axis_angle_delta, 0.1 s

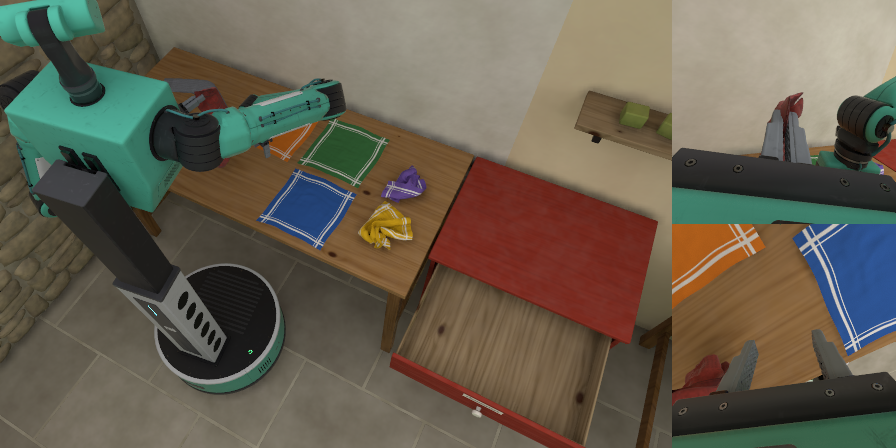R 473 -141 979, -1 0 -100, -50 -87 1, 60. L 462 47 1195, 84 -52 16, -53 -85 0, 4. Base. Camera -537 -849 2385, 48 20 -85, 34 -94 -4

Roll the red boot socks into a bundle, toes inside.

right position: 0.0 0.0 0.0
left position: 0.0 0.0 0.0; rotation: -0.06 0.47 0.88 0.1; gripper: 0.0
base: 0.0 0.0 0.0
